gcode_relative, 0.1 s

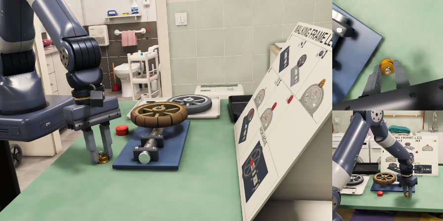R 497 -251 867, 11 -6 -99, -50 -87 0, 25. Base. Camera 869 -825 1170, -33 89 -30, 94 32 -7

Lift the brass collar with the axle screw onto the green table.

G91 G1 X0.0 Y0.0 Z0.0 A0.0 B0.0 C0.0 S44.0
